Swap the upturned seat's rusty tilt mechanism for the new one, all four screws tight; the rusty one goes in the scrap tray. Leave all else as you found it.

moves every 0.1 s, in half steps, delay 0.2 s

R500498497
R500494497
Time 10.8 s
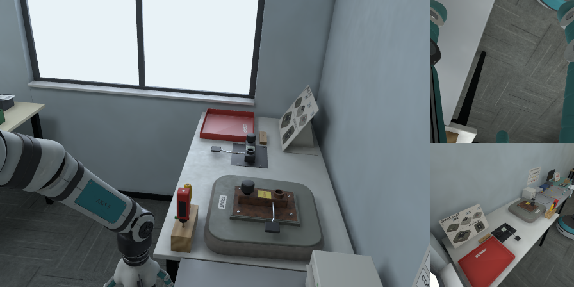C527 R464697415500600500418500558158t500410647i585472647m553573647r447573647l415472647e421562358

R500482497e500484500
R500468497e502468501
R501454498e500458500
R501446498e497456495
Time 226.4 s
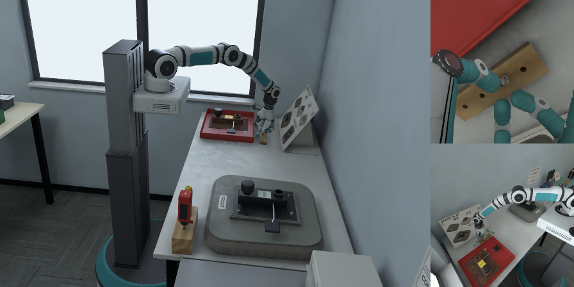C527 R582730747491600501599509486018t500483632i613463629m510514633r490514632l389464631e520608698

R496518505503488500500
R497520500
R500516497
R497512497
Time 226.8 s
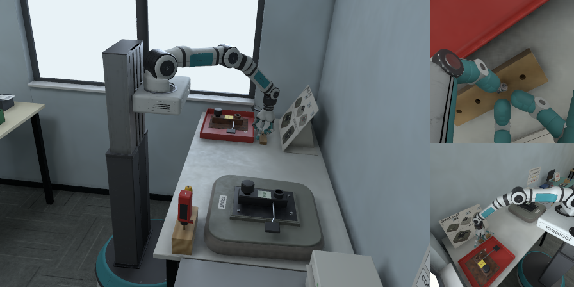C527 R582733748491600501599509494018t500483632i613463629m510514633r490514632l389464631e520611698

hold
hold
R497500497t500501501m499499501r501499501l498500498
Rt500505501m497497501r503497501
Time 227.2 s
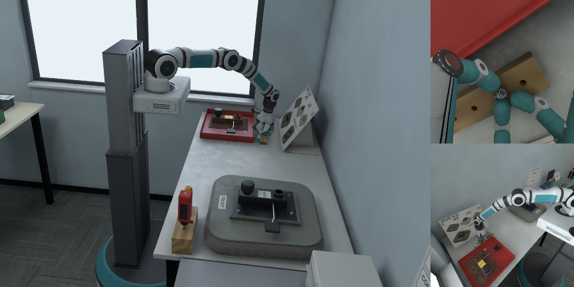C527 R582736748491600502599509494017t500483632i613463629m510513632r490513632l389464631e520614698

Rt500505500
Rt500506499m497496500r503496500l498499498
Rt500506499m497496500r500500501
Rt500500499m498498500
Rt500501499i499501501m499499499r501499499l499500499
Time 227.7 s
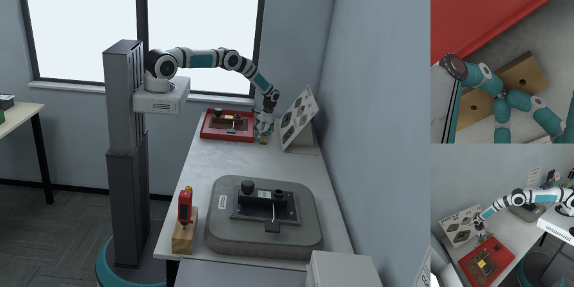C527 R582736748491600502599509494009t500488633i613463629m507510633r493510633l390464631e520614698

Ri498501502l501500501
Ri497501502
Ri497501502l501500501
Ri497501503
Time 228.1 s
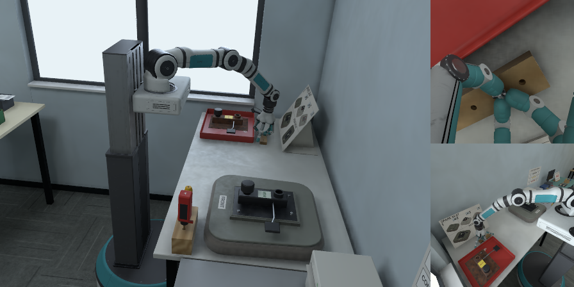C527 R582736748491600502599509494008t500488633i612464630m507509633r493510633l390464631e520614698

Ri497501503l501501501
hold
Ri499500501
R497498497
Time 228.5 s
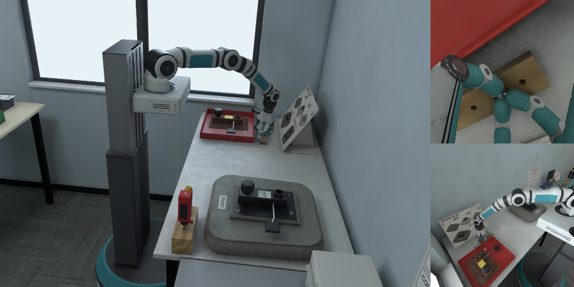C527 R582736748491600502599509494008t500488633i608465634m507509633r493510632l391465633e520614698

hold
R498498496t500501499i501500499l501500501
R498496496
R498496493
R498496493
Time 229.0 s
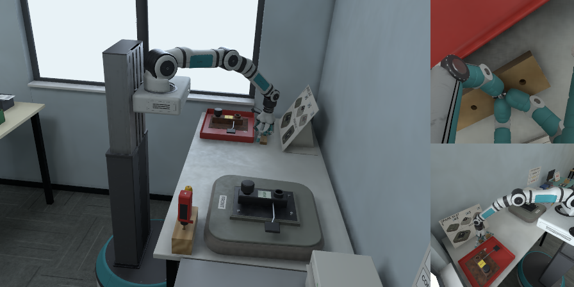C527 R582736748491600502599509494008t500488633i608465634m507509633r493510632l391465633e520614698

R498494493
hold
hold
hold
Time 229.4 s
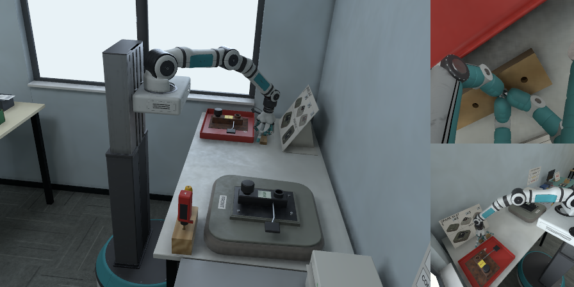C527 R582735747491600502599509494008t500489632i606466636m508510633r493510632l392465634e520613698

R498498496
R498496493
R498496493
R498496493
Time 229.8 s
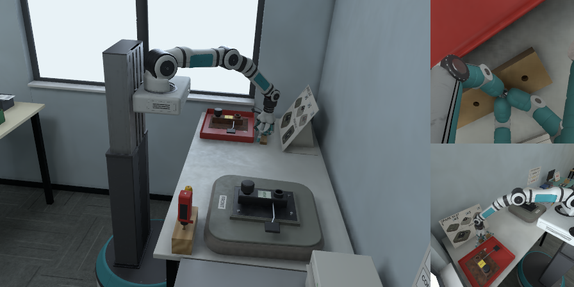C527 R582735747491600502599509494008t500489632i606466636m508510633r493510632l392465634e520613697

R498498493
R498498493
hold
R498498496
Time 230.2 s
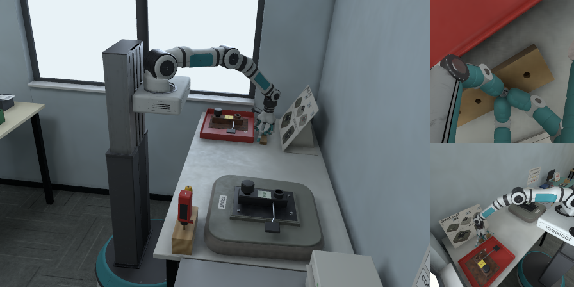C527 R582734746491600502599509494008t500488632i606466636m508510633r493510632l392465634e520612697

hold
hold
R498498496
hold
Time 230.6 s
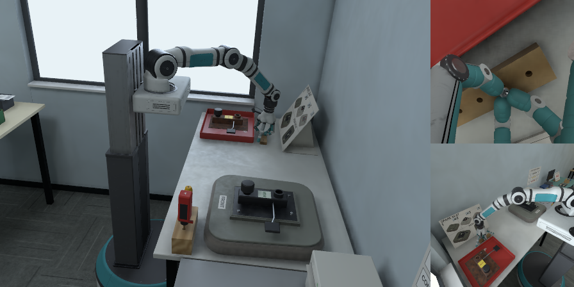C527 R583734745491600502599509494008t500488632i606466636m508510633r493510632l392465634e520611697

R500500494
R500502494
R498502496
R497502497
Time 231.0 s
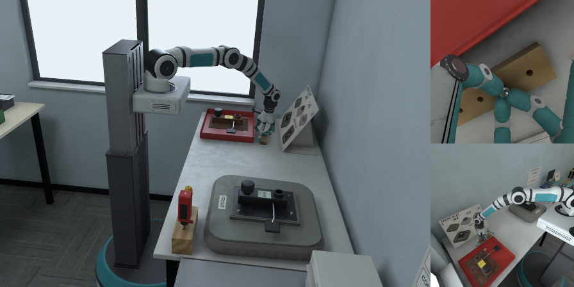C527 R583734745491600502599509494008t500488632i606466636m508510633r493510632l392465634e520611697

hold
Rt500501500m498498498l499500499
hold
hold
